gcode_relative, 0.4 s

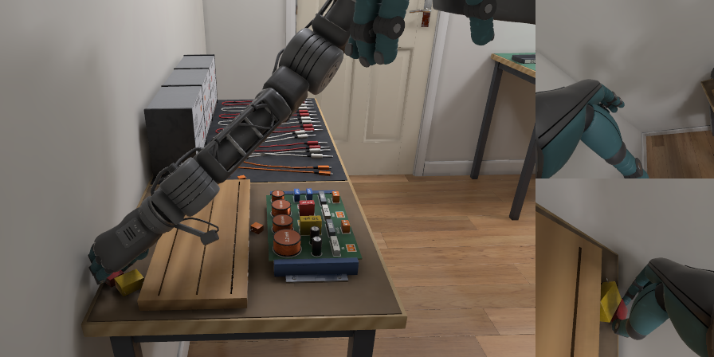R 689 -174 20, 25 -56 -79, 91 40 0, 14, tips 15 26 124, 15 66 126, 7 43 74, -10 40 66. L 449 242 459, 0 0 -100, -100 0 0, 96, tips 15 12 123, 21 -106 124, 4 -106 125, -13 -107 122. Base. Camera 702 497 514, -38 -81 -45, -90 43 -1

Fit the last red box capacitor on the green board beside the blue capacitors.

T1 G91 G1 X-0.2 Y0.0 Z5.6 A0.0 B0.0 C0.0 S0.0
T1 M100 (thumb) 1.0 12.8 -3.0
T1 M100 (index) 1.9 -11.1 -3.0
T1 M100 (middle) 0.1 -0.1 -4.1
T1 M100 (ring) 0.0 0.1 -4.8
